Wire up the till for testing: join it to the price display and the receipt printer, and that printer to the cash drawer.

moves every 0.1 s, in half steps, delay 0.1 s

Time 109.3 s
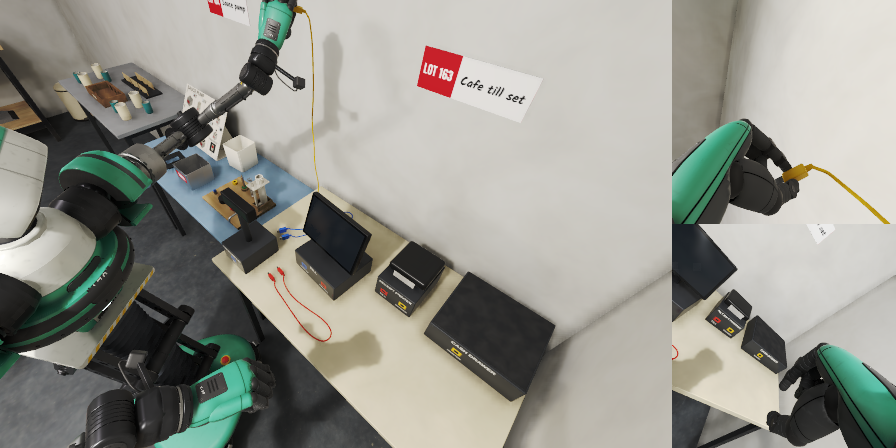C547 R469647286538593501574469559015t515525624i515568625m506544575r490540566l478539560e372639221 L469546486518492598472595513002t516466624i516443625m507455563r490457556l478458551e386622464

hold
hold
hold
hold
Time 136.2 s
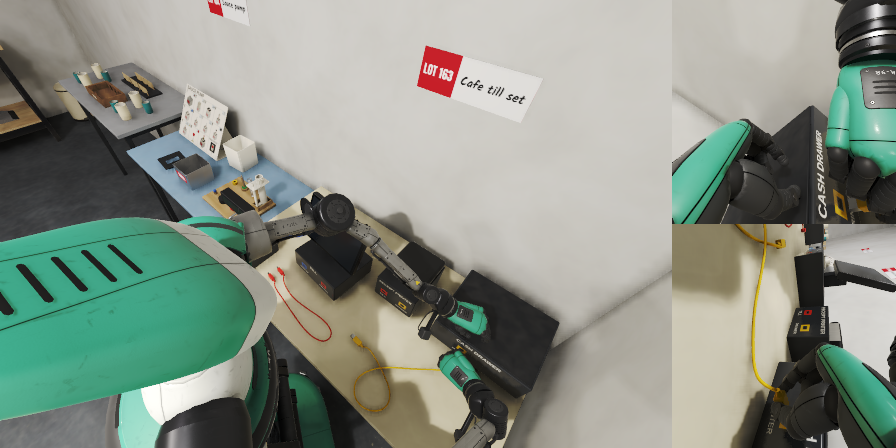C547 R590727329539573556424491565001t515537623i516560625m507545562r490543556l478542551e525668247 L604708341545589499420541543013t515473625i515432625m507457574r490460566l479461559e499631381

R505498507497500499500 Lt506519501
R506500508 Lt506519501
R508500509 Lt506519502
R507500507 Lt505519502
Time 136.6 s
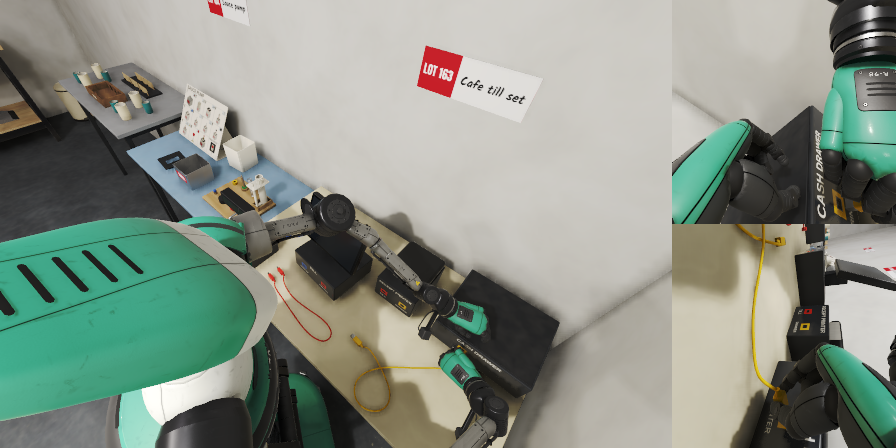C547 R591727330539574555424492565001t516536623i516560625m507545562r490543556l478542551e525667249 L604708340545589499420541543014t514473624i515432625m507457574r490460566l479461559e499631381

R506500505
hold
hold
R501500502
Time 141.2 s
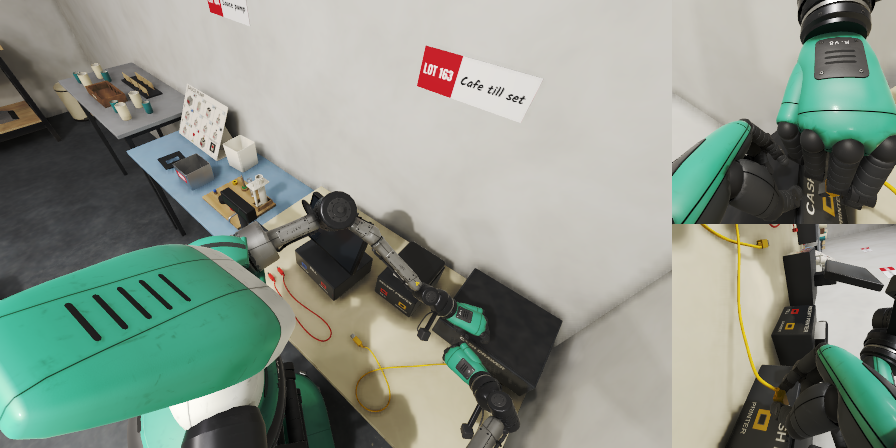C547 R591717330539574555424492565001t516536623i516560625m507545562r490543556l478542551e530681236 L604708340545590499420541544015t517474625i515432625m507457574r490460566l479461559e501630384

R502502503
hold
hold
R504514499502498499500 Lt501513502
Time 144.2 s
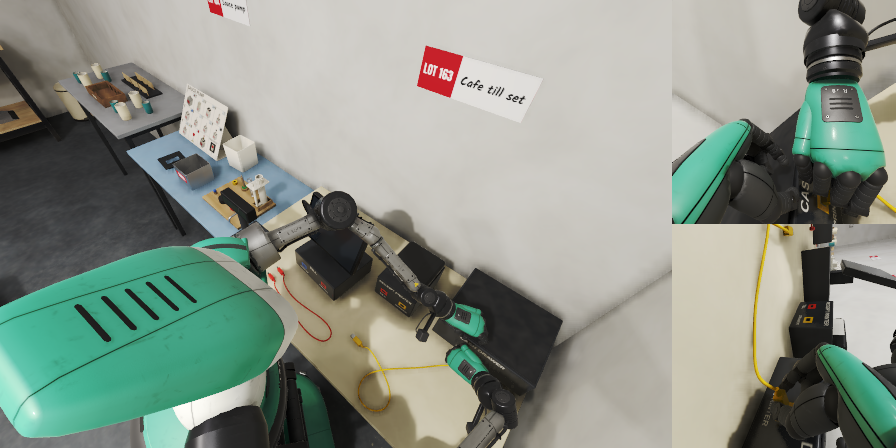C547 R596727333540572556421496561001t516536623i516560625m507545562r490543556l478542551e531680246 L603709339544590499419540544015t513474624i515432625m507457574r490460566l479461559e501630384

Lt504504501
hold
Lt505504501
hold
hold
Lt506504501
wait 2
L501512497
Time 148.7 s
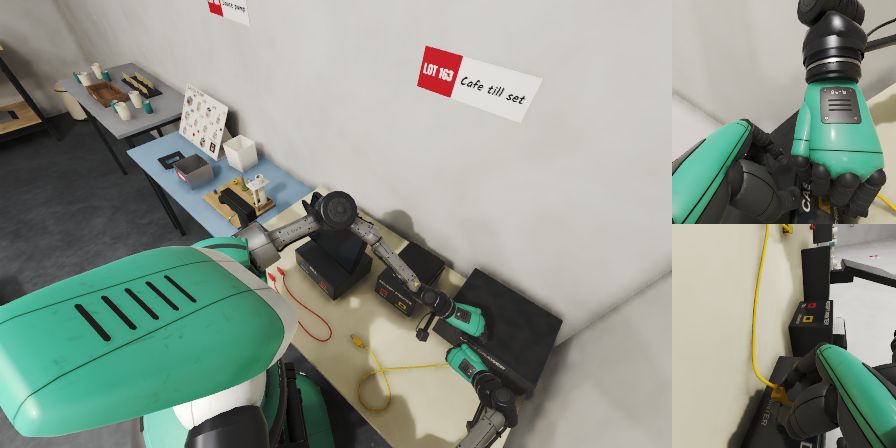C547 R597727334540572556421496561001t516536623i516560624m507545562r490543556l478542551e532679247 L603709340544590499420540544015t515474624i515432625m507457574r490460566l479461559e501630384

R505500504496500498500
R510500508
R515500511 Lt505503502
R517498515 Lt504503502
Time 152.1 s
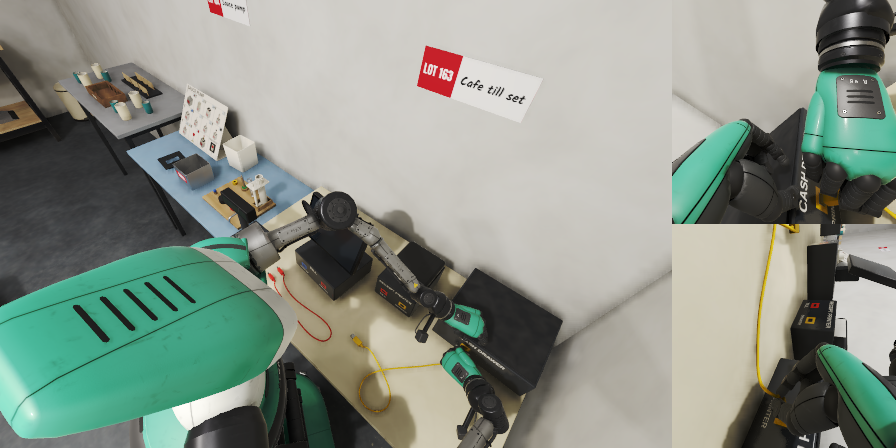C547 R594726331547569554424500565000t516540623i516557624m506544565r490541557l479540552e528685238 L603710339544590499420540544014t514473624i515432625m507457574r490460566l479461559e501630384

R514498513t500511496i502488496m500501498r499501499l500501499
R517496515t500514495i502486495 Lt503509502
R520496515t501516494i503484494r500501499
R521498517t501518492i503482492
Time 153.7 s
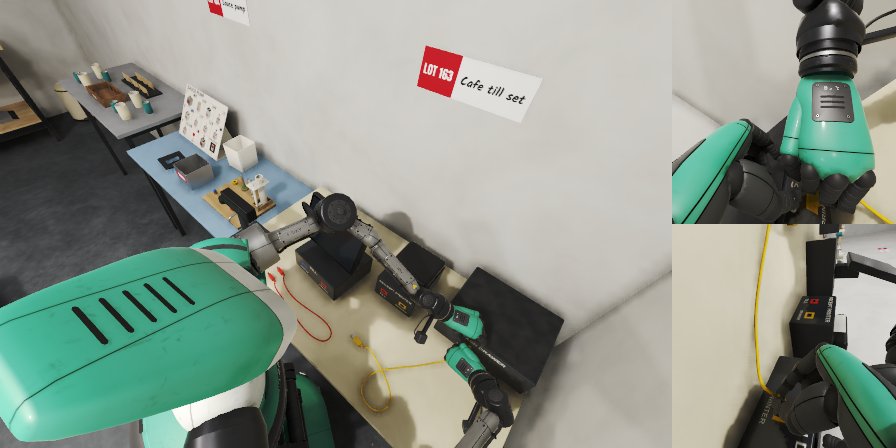C547 R597726334546570555424500564000t517541622i516557624m506545562r490543556l478542551e530682244 L602711339544590498420540544016t515475625i515432625m507457574r490460566l479461559e501632385

hold
hold
R504500499 L504502502
R498500494t501513494i503485493m500500502r500500501l500500501 L505502504
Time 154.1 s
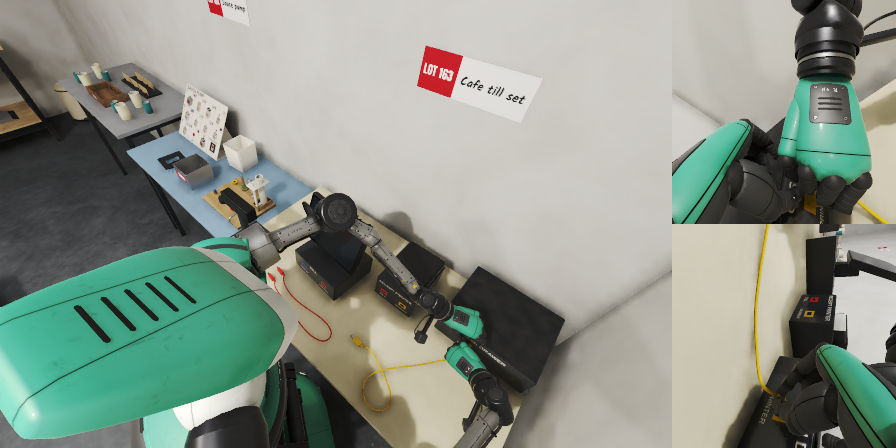C547 R597726335546570555424500565000t517541622i516557624m506545562r490543556l478542551e530682244 L602712339544590498420540544015t515474625i515432625m507457574r490460566l479461559e501632385

R497502492t500499499i501498498m500499507r500499504l500499503
Rt499486502i499509501m500497508r500498508l501498507
R497500495t499484502i498511501m500499508r500498505
Rt499485502i498512502r500500502
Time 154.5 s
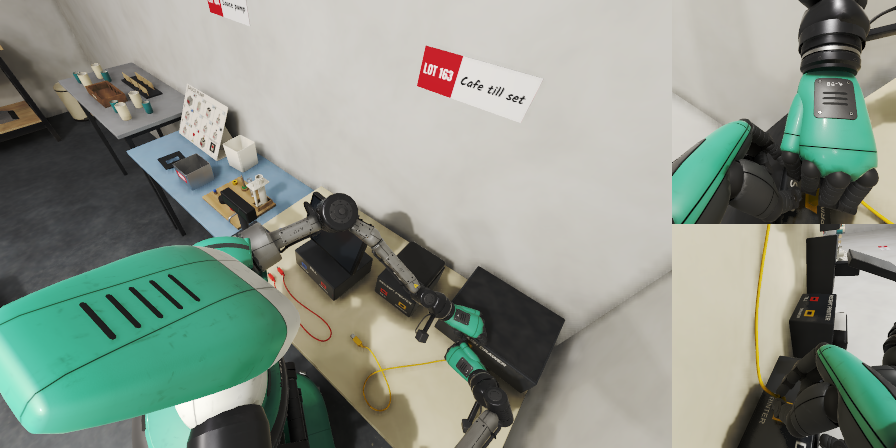C547 R597726334547569555424500565000t516540622i516558624m507544567r490542558l478541553e530683243 L603712340544590498419540544015t515474625i515432625m507457574r490460566l479461559e501632385

Rt500493501i499505501m500501504r500500502l500499502
Rt500498500l500500502
hold
Rr500500502
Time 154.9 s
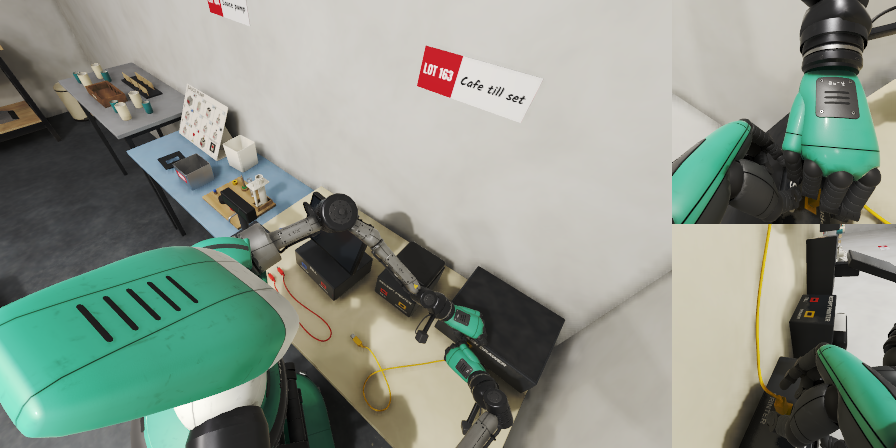C547 R597726334547569554424500565016t515525624i515569626m507543574r490541564l479539559e529683242 L603712339544590498420540544015t515474625i515432625m507457574r490460566l479461559e501632384

hold
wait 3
R497498499
hold
R497498499
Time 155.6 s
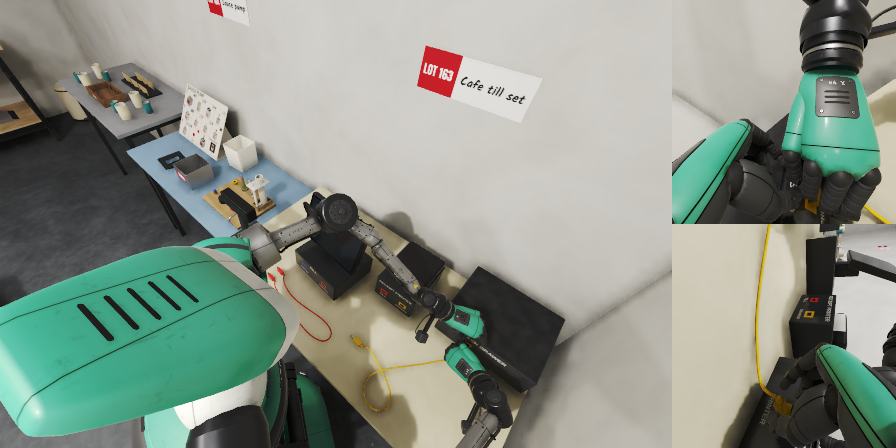C547 R597726334547569554424500565016t515525624i515569626m507543574r490541566l479539560e529683242 L603712339544590498420540544015t515474625i515432625m507457574r490460566l479461559e501632384

hold
hold
R500490500 L500494500
R499480498 L501486502
R499464498 L501476502
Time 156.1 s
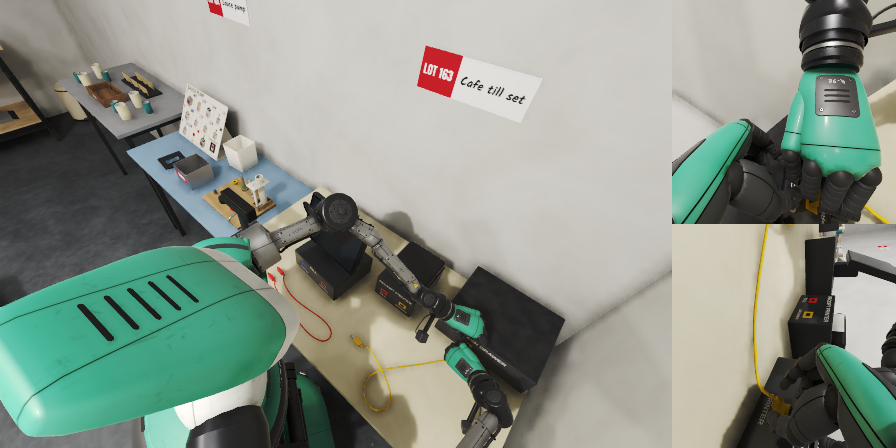C547 R596724334547569554424500565016t515525624i515569626m507543574r490541566l479539560e529683241 L603711339544590498420540544015t515474625i515432625m507457574r490460566l479461559e501632384

R498456497 L501470502
R497460499 L500472500
R499474498 L500480500
R499486498 L500490500
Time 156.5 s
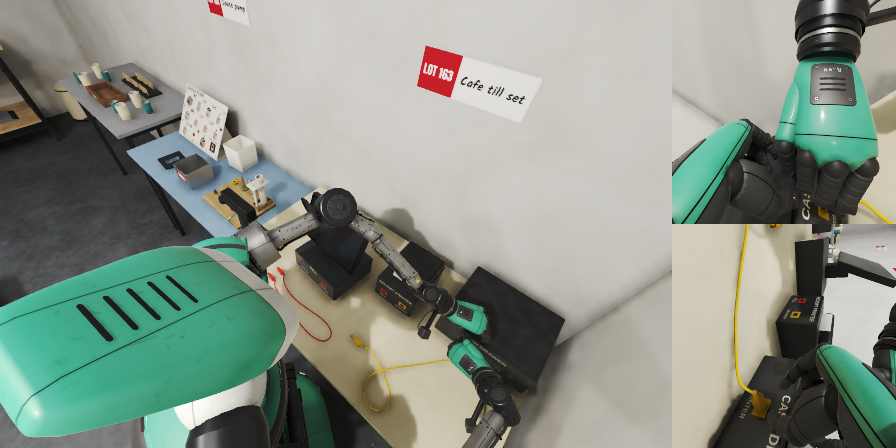C547 R596716333547569554424500565016t515525624i515569626m507543574r490541566l479539560e530682239 L603706340544590498420541544015t515474625i515432625m507457574r490460566l479461559e500628384

R500496500
hold
R498500501
R496498501 L501498502t500497500i500503500
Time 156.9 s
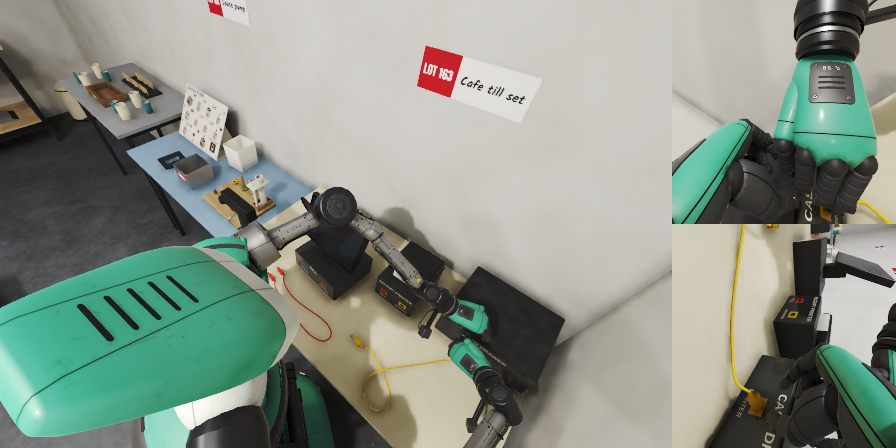C547 R596716333547570554424500565016t515525624i515569626m507543574r490541566l479539560e531681239 L603705340544590498420540544015t515474625i515432625m507457574r490460566l479461559e500627384

R484496501500492500500 L506492508503506501500t500494499i500506499
R467494501500482500500 L511482516506516501500t500498500i500502500
R440490505497468499500 L517470532509526499500t500493498i501507498
R415486508496456501500 L516460545512536499500t500501500i500499500
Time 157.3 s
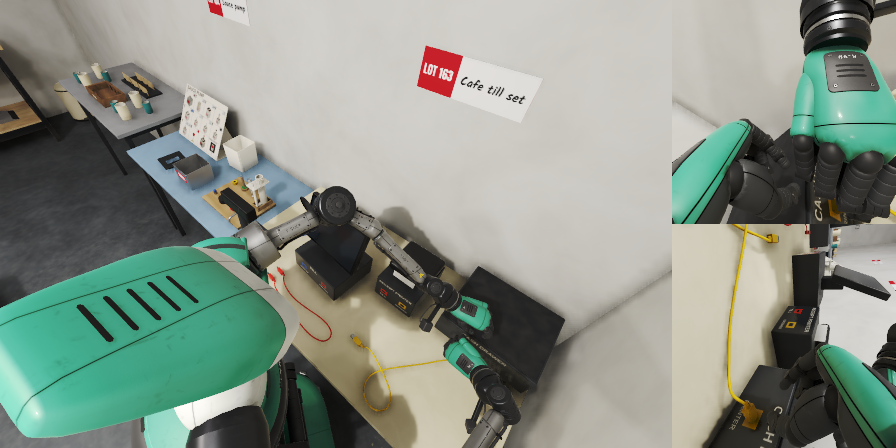C547 R591715333542570558419500558016t515525624i515569626m507543574r490541566l479539560e530682238 L605702342544590497423539551010t515471624i515436625m507457574r490460566l479461559e499627385

R392480509496444501500 L500452560514542500500
R376478510494434499500e506494505 L479444568516544501500
R370476512493430500500 L451444570516540501500
R369476515493430500500 L429446566513536501500
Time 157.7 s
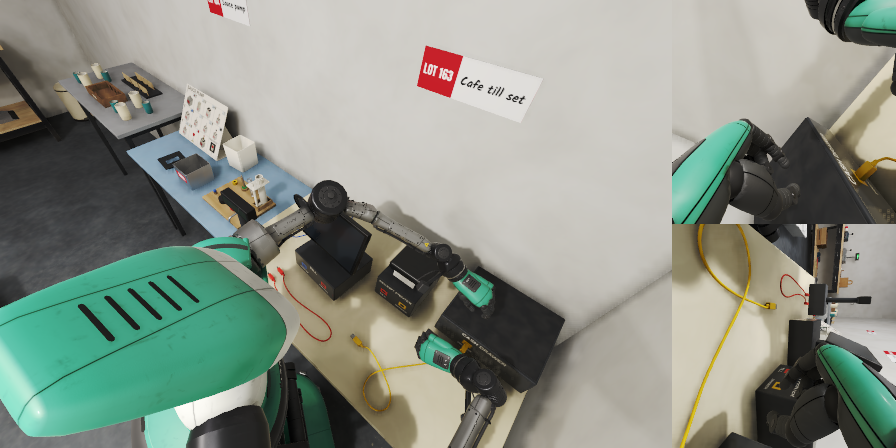C547 R566711335515572568402503519016t515525624i515569626m507543574r490541566l479539560e530682237 L604692355542591495442531575010t515471624i516435625m507456574r490460566l479461559e495630392

R372482518494430502500 L423452558510532500500
R379494523493428500500e505486557 L430460551508526502500
R396518533493430500500e510470571 L449472535506518501500
R416542541496434501500e509460586 L468482520504512502500
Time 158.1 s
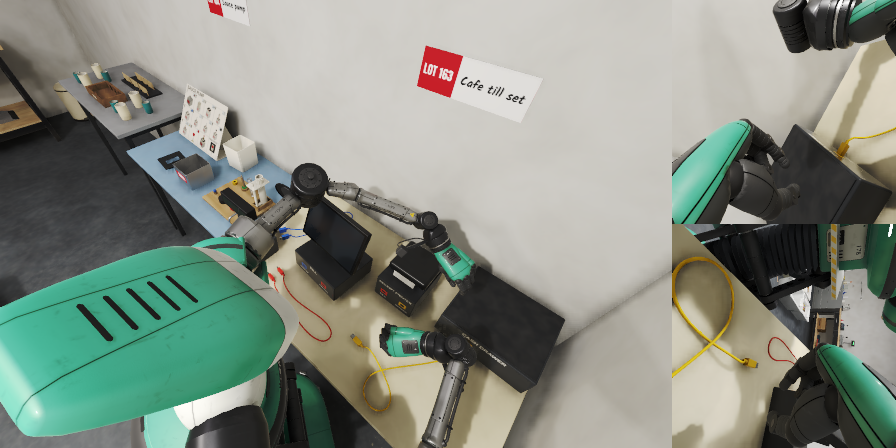C547 R539709339481575564405503468016t515525624i515569626m507543574r490541566l479539560e531680245 L588683367541591493460525588010t515471624i516435625m507456574r490460566l479461559e483626403

R442560543496444501500e492468598 L484492509501508502500
R463566538496456501500e481474599
R478554525497472499500e484478572
R490534514499486498500e491482540
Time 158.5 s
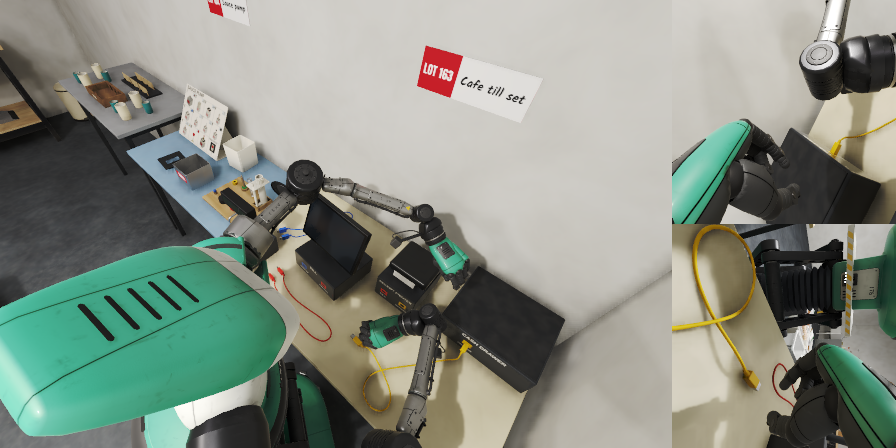C547 R527721347459576550424501436016t515525624i515569626m507543574r490541566l479539560e530673265 L585681369540591492464524590010t515471624i516435625m507456574r490460566l479461559e479625405

R498516504e498490518
R500504500500498500500
hold
hold
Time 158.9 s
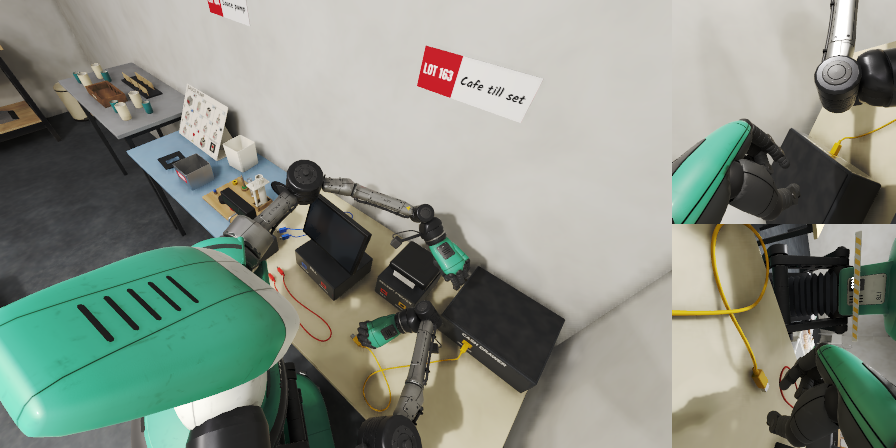C547 R526724347457577548426501432016t515525624i515569626m507543574r490541566l479539560e529671271 L585681369540591492464524590010t515471624i516435625m507456574r490460566l479461559e480625405

R495506496
R489514488499500498500e506504484
R484524480e510506476
R481530476497498499500e507510475
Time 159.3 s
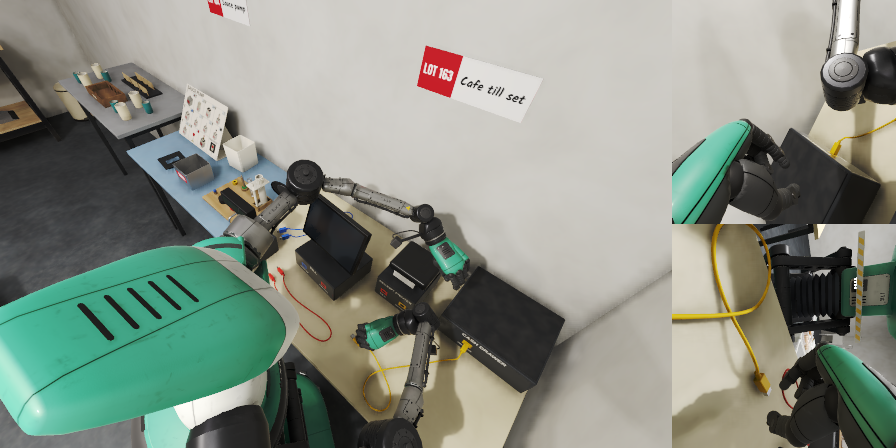C547 R525726346458577547426501432016t515525624i515569626m507543574r490541566l479539560e529671269 L585681369540591492463524590010t515471624i516435625m507456574r490460566l479461559e480625405

R484534480e500516483
R489532488t500502500i500496499
R495524493t500504500i500494499
R499516498i500495500
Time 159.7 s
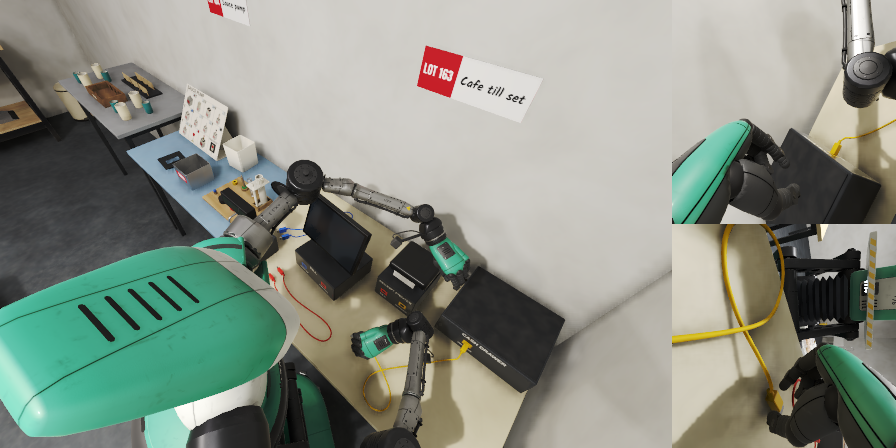C547 R522733343457578546427500432015t515526624i515568626m507543574r490541566l479539560e530674265 L585681369540591492464524590010t515471624i516435625m507456574r490460566l479461559e480625405

Rt501500500i501500500
Rt501511497i502488497m500500498r500500499l500500499
Rt502523493i504477492m500500497r500500497l500500497
R500506500t503529489i505470488m500500497l501500497
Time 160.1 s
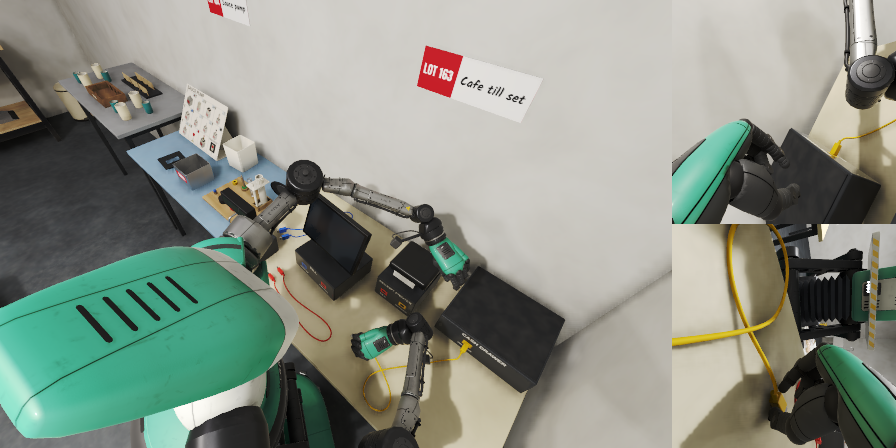C547 R522734342457577546427500432004t515533623i515562624m507543573r490541565l478540559e529675266 L585681369540591492463524590010t515471624i516435625m507456574r490460566l479461559e480625405

Ri505475489m500500497r500500497
Ri505474488m500500497r500500497l501501498
Rt503524490m500500497l501500498
Rm500500497r500500497l500500498
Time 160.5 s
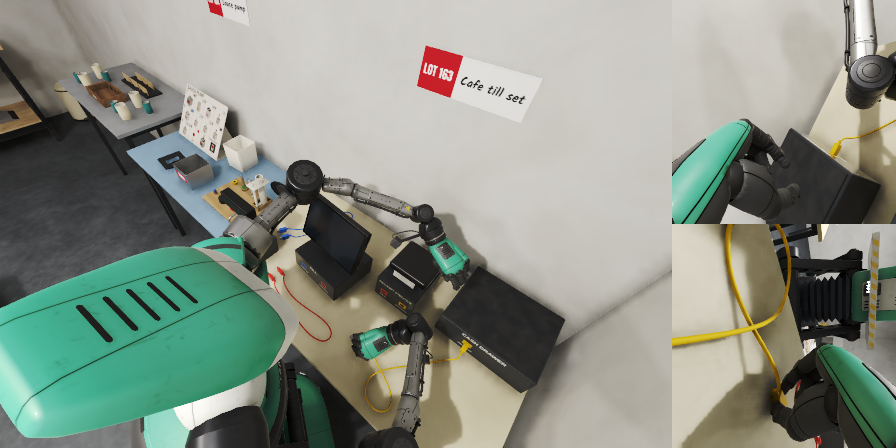C547 R522734342457577546427500432001t515536623i516560624m507543569r490541561l479540556e529675266 L585681369540591492464524590010t515471624i516435625m507456574r490460566l479461559e480625405

Rm500500497r500500497l500500498
R501500502 L497502507503502501500t500503500i500497500
R501494502m500500497r500501497l500501498 L491508516504510499500
R499478503500504500500 L481516532507520500500
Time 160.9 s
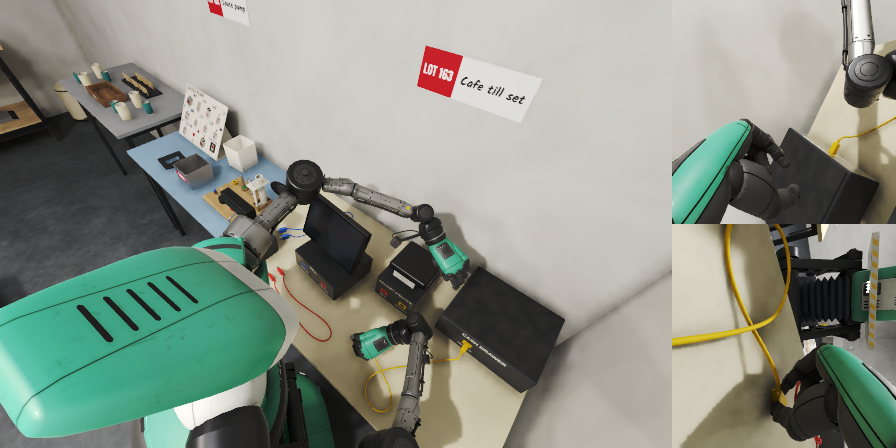C547 R522734342457578546427500432001t515536623i516559624m507543566r490541559l479540554e529675266 L585682369540591493465523591012t515473624i516434625m507456574r490460566l479461559e479625405

R498458504501510502500t502517493i503481492m500500497l500501498 L468526552512532499500
R495442511503522501500t502509497i502489497m500501498r499501498l500501498 L458536570516542501500
R491430518502534503500t501508497i501490497e519492450 L450544583520550501500
R489420522505546507500t501512496i502487495m500501499r499502499e520496440 L449546581520552501500
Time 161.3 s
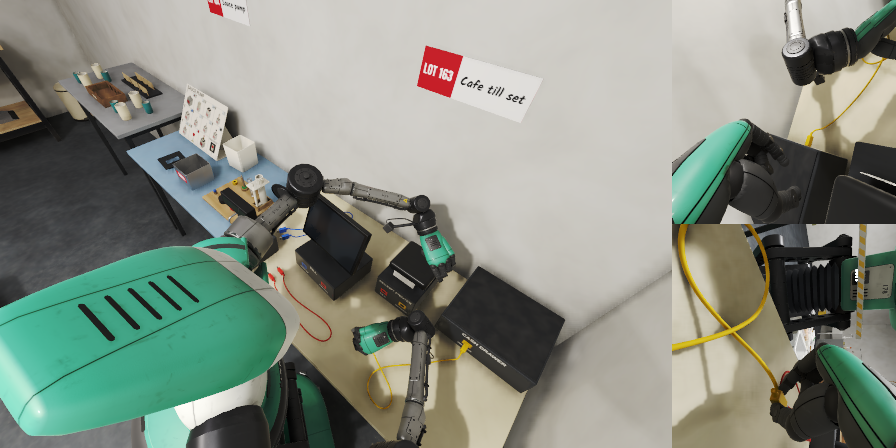C547 R521725344462577551420500441002t516535623i516560625m507544563r490542556l478542551e531674261 L577688382538592491489514598015t515474624i516432625m507456574r490460566l479461559e479629406

R487418526506556508500t502515495i503484494e515502434 L454546573517548500500
R493426529506562508500t502518493i503481492e509504435 L465542558514538503500
R508440529505564507500t503521491i504479491e506500445 L476536539511526502500
R527460528503564505500t503524490i505476489e504498453 L486534522507514500500
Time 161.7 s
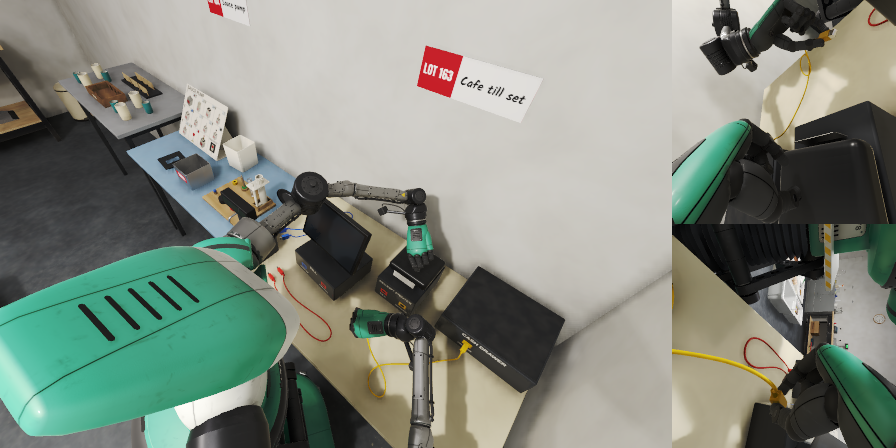C547 R520711350480575564404498473002t516535623i516559624m507545562r490543555l478542551e535673248 L569697395535593490518503598015t515474624i516432625m507456574r490460566l479461559e482634404

R548482527499564503500t503525489i505475488 L494532509503506501500
R563498527496564501500t503526489i504473487 L498530501
R574508529496564501500i505474488 L500542500t501495499i500504499
R578518529494562499500 L500548500t502486497i502512497m500500497r500499498l500500498
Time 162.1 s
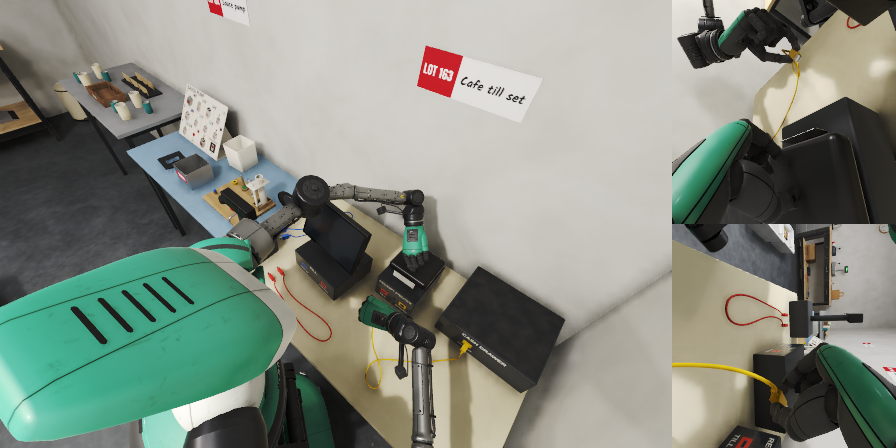C547 R531705357514576564403497525001t516535623i516559624m507545562r490543556l478542551e536672241 L567700398536593491525500597014t514474623i515433624m507456574r490460566l479461559e484636404

R578524529494558499500 Lt504477494i503520494r500500497l501500497
R567528527496548498500e507486507 Lt505478493i503520494m500500497
R551534521497536499500e506490508 Lt504487495m500500497r500500497l501499497
R534534518497522499500e501500509 Lt500520506i499490505m499500502r500500502l500500502
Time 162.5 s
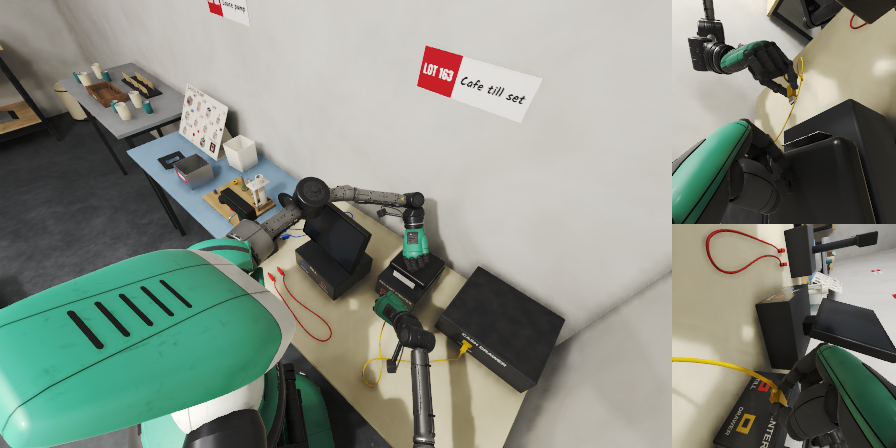C547 R546710360538577551420499560001t515536623i516559624m507545562r490543556l478542551e537670241 L567701395536593488526502597000t516453618i516442621m507456571r490460563l479461557e484637403

R519530514497512499500 Li499488505m499501503r500500502l500500502
R510522510t503522491i504476490 Lt499519505i498486505r500499503
R506512505t502514495i503484494 L502546513t501516503i499487504m500500502r500500502l500500502
Rt501509497i501489496 Lt502515503i499488504m500499501
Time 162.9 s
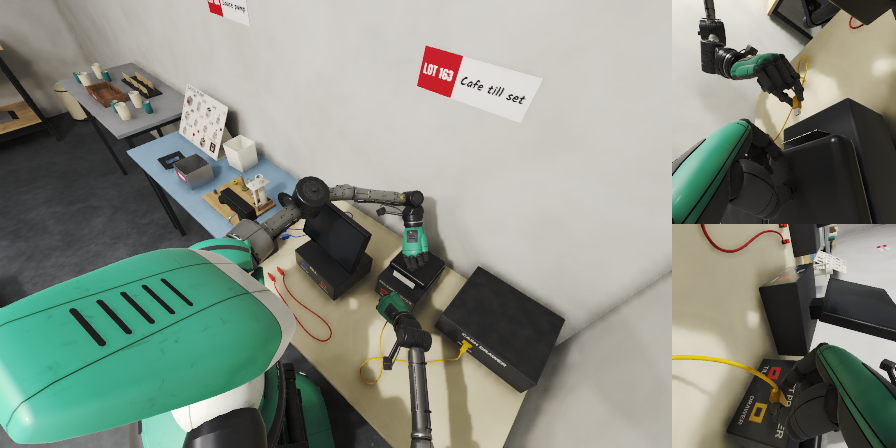C547 R549715362542577547425500567001t516536623i516559625m507545562r490543556l478542551e537670242 L567700397536592488525502597004t513466622i515436624m506457573r490459565l479461558e484637403

Lt503514503i499488504
Lt504512502i500488503
R506504505t502511497 Li499487502
Li500486502
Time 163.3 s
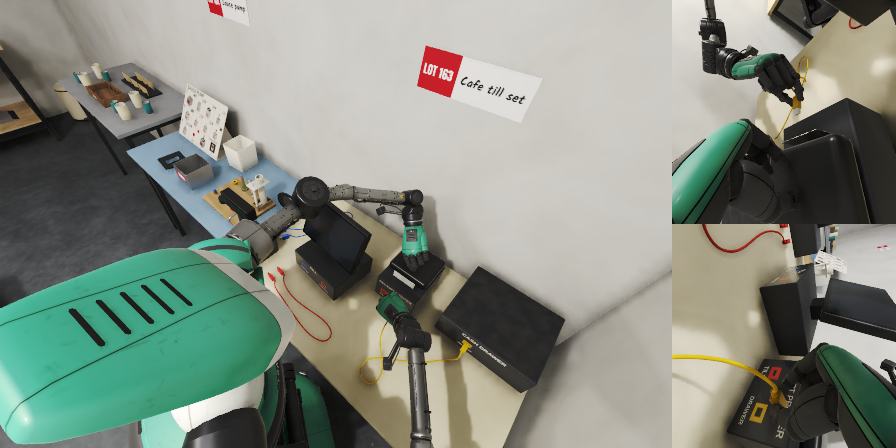C547 R549715362542577547425500567002t515534623i516559625m507545562r490543556l478542551e537671242 L567700397537592488525502597015t512476624i515435626m506457574r490460566l479461560e484637404

R509506506 Lt506507502i500486502
R512508506 Lt506506502i500486502
R510506508 Lt507506502i500485502
hold
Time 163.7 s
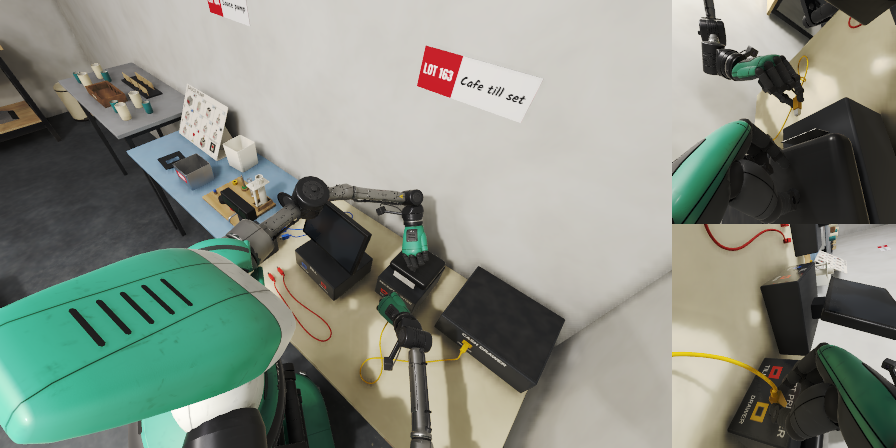C547 R549715362542577547425500567003t516534624i516559625m507545562r490543556l478542551e537671243 L567700397537592489525502597015t512475624i515434626m506456574r490460566l479461560e484637404

Lt508506501i500485501
R508504504
Lt509506501
R508508504 L501546502i501486502
R509516506 L501544502t510507502
R510528508498498501500 L501540502
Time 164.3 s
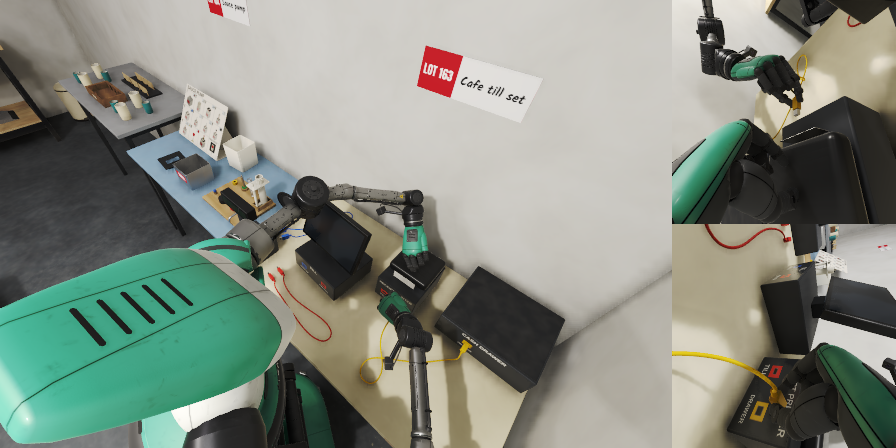C547 R550715362542577547425500567003t516534624i516559625m507545562r490543556l478542551e537671243 L567700397537592490525501597015t512474624i515432625m506456574r490460566l479461560e484637404

R511538509 L499538503t511507502
R513542508497498502500
R510540508 L498538501t511508501
R509530506
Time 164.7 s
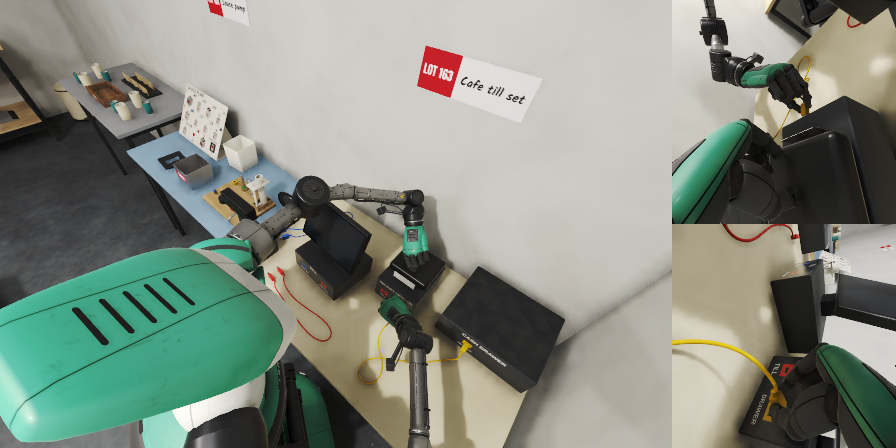C547 R551722363541578547424500566003t516534624i516559625m507545562r490543556l478542551e535674245 L567700397537592490525501597014t513473624i515431625m506456574r490460566l479461560e484637404

R508522504 Lt511509501
R505512504 Lt511508501i500488502
Lt512508501
hold
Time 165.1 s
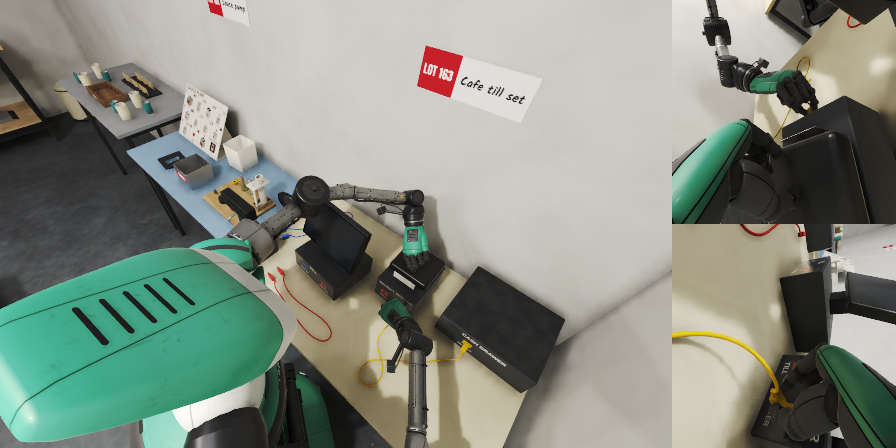C547 R552726364541578547424500565003t516534624i516559625m507545562r490543556l478542551e534676247 L567700397537592490525501597015t514474624i515431625m506456574r490460566l479461560e484637404

hold
Li500489501
Rt500511496
R502502503 Li500490501
R501502502 L499538503
hold
